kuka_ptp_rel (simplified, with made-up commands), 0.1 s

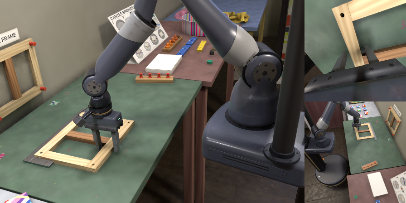R joints -35 50 87 1 44 114, 436 264 21, -3 -1 -100, 98 17 -3, 53. Torso joints 541. Base. Camera -142 884 615, 48 -74 -47, -85 -52 -5

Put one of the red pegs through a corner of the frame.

PTP_REL {A1 0.02, A2 -1.76, A3 0.04, A4 -0.03, A5 1.72, A6 0.03}
